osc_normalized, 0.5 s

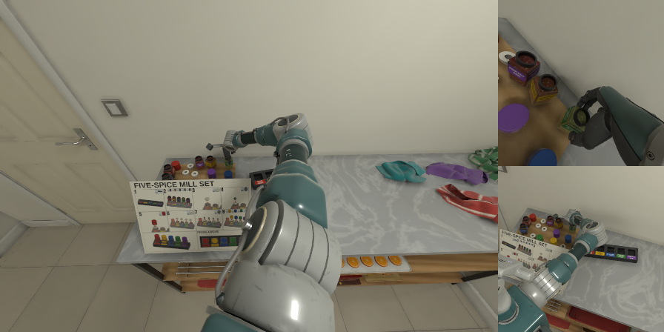R 426 -692 78, 0 0 -100, 60 -80 0, 50, tips 15 14 124, 24 79 126, 6 79 125, -10 40 66, -21 39 60. Base. Head -70 45. Camera 80 -84 707, 24 -66 -71, -94 -34 0

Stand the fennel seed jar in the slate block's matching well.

[0.000, -0.003, -0.010, 0.000, 0.000, 0.000, 0.45, 0.001, 0.035, -0.003, 0.000, -0.043, 0.000, 0.000, -0.016, 0.000, 0.000, 0.000, 0.000, 0.000, 0.000, 0.000, 0.000, 0.000, 0.000, 0.000, 0.000]
